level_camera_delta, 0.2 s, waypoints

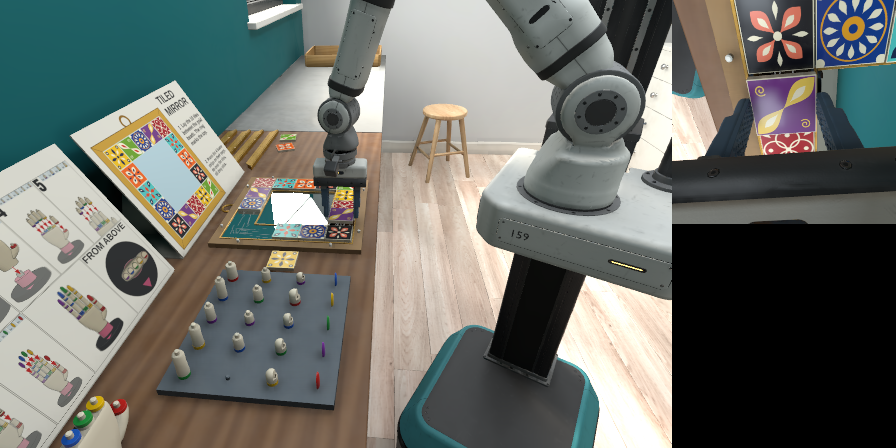R 0 463 795, 0 100 0, -99 0 11, 55. Base. Camera 502, -1 53 85, 100 3 0

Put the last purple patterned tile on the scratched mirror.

R501501501500500500492 B500500500
